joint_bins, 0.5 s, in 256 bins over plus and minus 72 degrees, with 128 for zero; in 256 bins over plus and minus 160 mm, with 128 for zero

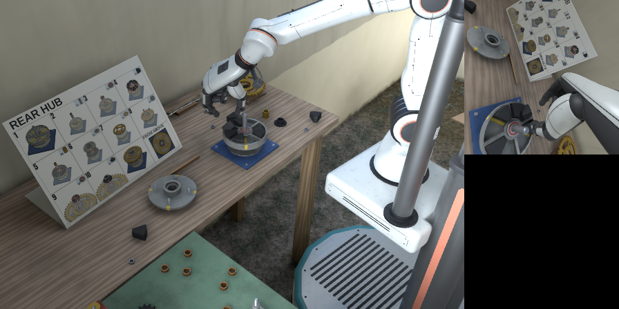R joints -40 -1 117 -25 37 -10, 484 316 121, 11 -25 -96, 69 71 -11, 27, tips 21 32 177, 22 100 178, 9 62 105, -14 57 94, -30 56 84. Torso joints 394. Base. Camera -482 1052 957, 61 -47 -64, -62 -78 -1

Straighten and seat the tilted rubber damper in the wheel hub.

113 141 116 80 165 171 51 128 128 128 128 128 128 128 128 128 128 128 128 128 128 128 128 128 128 128
